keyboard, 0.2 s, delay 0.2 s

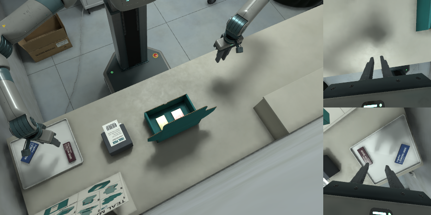R -459 1128 259, 0 100 0, -98 0 19, 62. L 358 1088 707, 0 100 0, -90 0 -44, 24. Base. Camera 2084, 4 93 36, 100 -5 0

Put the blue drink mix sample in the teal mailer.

R> a42 f28 s9 e1
